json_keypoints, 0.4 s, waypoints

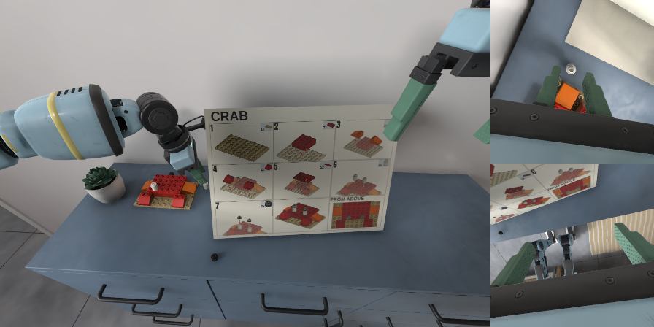R 458 -242 306, 0 0 -100, 0 -100 0, 110. L 596 146 59, 10 -26 -96, -95 -31 -1, 32. Base. Camera 243 4 438, 73 4 -68, 5 -100 0
{"right": {"points": [457.7, -242.0, 426.4, 457.8, -176.9, 306.4, 457.8, -306.9, 306.4]}, "left": {"points": [584.3, 177.5, 174.4, 571.1, 138.2, 58.8, 620.6, 154.5, 59.4]}, "base": [0.0, 0.0, 0.000]}

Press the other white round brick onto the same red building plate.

{"right": {"points": [457.9, -241.9, 426.4, 457.9, -176.9, 306.4, 457.9, -306.9, 306.3]}, "left": {"points": [585.1, 177.7, 136.1, 571.7, 138.6, 20.4, 621.2, 154.8, 21.0]}, "base": [-0.1, 0.0, 0.000]}
